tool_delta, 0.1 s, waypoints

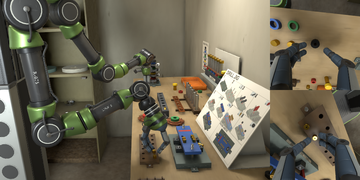R 56 500 863, -4 100 2, -88 -5 47, 19, tips 0 -19 145, 12 18 146, -12 18 146. L 61 473 1645, 1 100 0, 0 0 100, 45, tips 0 32 145, 12 -31 147, -12 -31 147. Base. Camera 531, -1 29 96, 100 4 0

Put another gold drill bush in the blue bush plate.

R500500500500500500495t500504500i500496500m500496500 L500500500500500501501t500500500i500500500m500500500 B500500500
